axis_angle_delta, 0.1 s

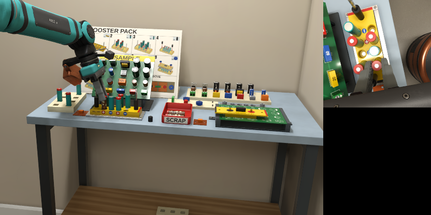R 550 -203 922, -1 -35 -94, -100 2 0, 18. Camera -696 -525 1312, 94 9 -32, 10 -99 3

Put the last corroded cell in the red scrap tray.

position: 0.0 -0.1 0.7; rotation: 0.87 -0.48 0.07 0.1; gripper: 1.6
